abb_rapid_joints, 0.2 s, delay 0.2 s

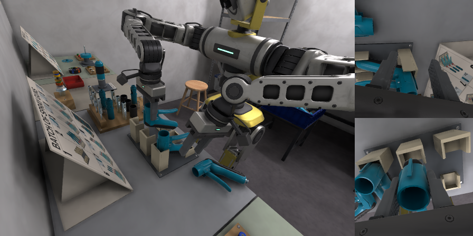R joints 101 19 -100 99 -81 82 -101, 414 -28 162, 0 0 -100, -3 -100 0, 38. L joints 114 60 -120 128 -97 57 -28, 401 180 152, 29 -23 -93, 94 -9 32, 48. Torso joints 417. Base. Camera 672 426 497, -54 -63 -56, -80 60 8
T_ROB_R: MoveAbsJ [100.7,19.4,-100.2,98.6,-81.1,82.1,-100.6], vmax, fine, tool0;
T_ROB_R: g_MoveTo 37.5;
T_ROB_L: MoveAbsJ [114.1,60.3,-119.9,128.3,-97.2,56.7,-28.1], vmax, fine, tool0;
T_ROB_L: g_MoveTo 47.7;
Set_torso [417.4];
Set_base [0.0,0.0,0.0];

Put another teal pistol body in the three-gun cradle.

T_ROB_R: MoveAbsJ [99.1,19.5,-101.6,99.3,-83.1,80.0,-101.6], vmax, fine, tool0;
T_ROB_R: g_MoveTo 24.5;
T_ROB_L: MoveAbsJ [114.1,60.3,-120.0,128.4,-97.4,56.7,-28.0], vmax, fine, tool0;
Set_base [-0.2,0.0,0.0];
